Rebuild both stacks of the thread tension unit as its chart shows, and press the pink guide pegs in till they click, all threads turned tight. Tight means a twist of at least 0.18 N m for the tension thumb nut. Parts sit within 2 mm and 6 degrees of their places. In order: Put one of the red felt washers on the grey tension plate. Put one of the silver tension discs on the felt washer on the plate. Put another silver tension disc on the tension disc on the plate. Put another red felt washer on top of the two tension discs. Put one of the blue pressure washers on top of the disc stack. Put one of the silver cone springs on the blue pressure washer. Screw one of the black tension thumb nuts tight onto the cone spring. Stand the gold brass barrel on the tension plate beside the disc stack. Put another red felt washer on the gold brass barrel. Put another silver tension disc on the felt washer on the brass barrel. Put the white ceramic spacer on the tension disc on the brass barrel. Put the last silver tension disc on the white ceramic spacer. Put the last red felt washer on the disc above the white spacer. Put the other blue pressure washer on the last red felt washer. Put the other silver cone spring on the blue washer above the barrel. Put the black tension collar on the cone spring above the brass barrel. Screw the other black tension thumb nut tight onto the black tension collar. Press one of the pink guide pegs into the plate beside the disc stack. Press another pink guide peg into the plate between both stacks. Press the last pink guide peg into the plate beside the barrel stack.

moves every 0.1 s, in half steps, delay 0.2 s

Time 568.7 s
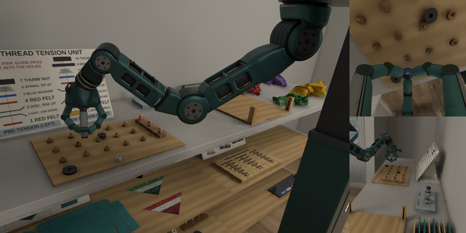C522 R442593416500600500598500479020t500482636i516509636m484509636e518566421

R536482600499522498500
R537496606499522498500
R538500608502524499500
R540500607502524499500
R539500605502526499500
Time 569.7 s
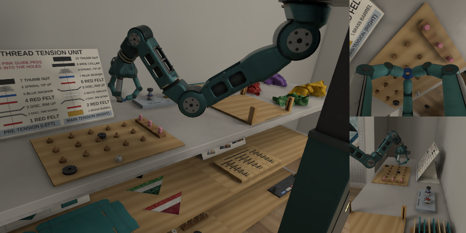C522 R462582468499600500581500442020t500482636i516509636m484509636e522570445

R539500605501526502500
R539500605502526499500
R538500608502524499500
R538500608500524500500
R539500605500524500500
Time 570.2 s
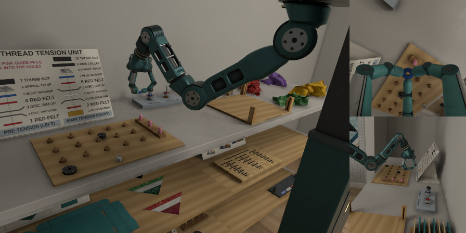C522 R472583496500600500565500424020t500482636i516509636m484509636e526570460

R539498605502524499500
R539498605503524501500
R540500607503524501500
R538500608500522500500
R537500606500520500500
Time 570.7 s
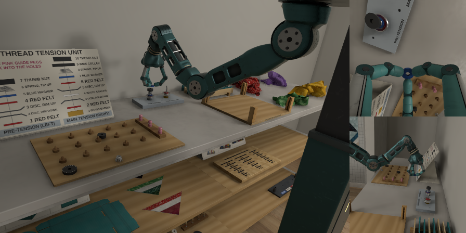C522 R482582525500600500546500411020t500482636i516509636m484509636e531564474

R539500605503520501500
R539500605503520501500
R539498605503520501500
R533498594503516501500
R526498575503512501500
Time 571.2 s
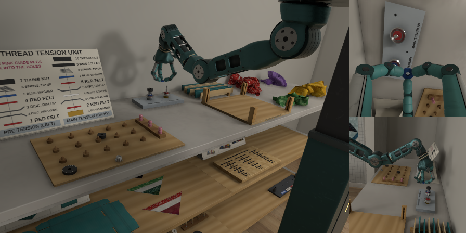C522 R493583553500600499529499404020t500482636i516509636m484509636e536553489

R516500546501508502500t500502500i496496497m505496496
R507500519i496496497m505496496
Ri496496497m505496496
R497498499502500499500i496496497m504496497
Rt500502498i496496497m504496497
